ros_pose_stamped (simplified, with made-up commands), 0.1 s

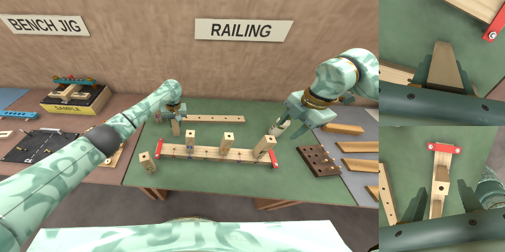R 391 -348 1055, 0 0 -100, -97 -25 0, 53. L 546 59 901, -1 0 -100, -8 100 0, 35. Base. Head -1 52. Camera 125 -2 1417, 62 -1 -78, -2 -100 0
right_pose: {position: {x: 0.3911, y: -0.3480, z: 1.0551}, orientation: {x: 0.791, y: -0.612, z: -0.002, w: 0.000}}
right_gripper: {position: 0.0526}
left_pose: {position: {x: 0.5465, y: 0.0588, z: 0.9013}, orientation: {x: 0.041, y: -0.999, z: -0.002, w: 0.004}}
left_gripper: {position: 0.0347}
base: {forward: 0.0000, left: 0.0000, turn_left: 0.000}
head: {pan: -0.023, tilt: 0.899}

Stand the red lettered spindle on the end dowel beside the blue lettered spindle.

right_pose: {position: {x: 0.3911, y: -0.3479, z: 1.0551}, orientation: {x: 0.791, y: -0.612, z: -0.002, w: 0.000}}
left_pose: {position: {x: 0.5466, y: 0.0587, z: 0.9048}, orientation: {x: 0.041, y: -0.999, z: -0.002, w: 0.005}}
left_gripper: {position: 0.0000}
